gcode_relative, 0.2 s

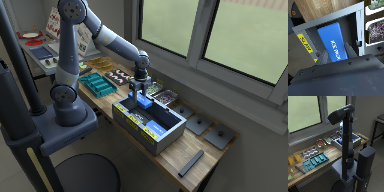R 366 -194 1003, -1 -1 -100, 100 0 -1, 54. Base. Camera -155 -737 1565, 58 57 -59, 73 -68 6

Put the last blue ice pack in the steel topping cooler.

G91 G1 X-1.8 Y0.8 Z-23.8 A-0.1 B-0.1 C0.1 S44.8
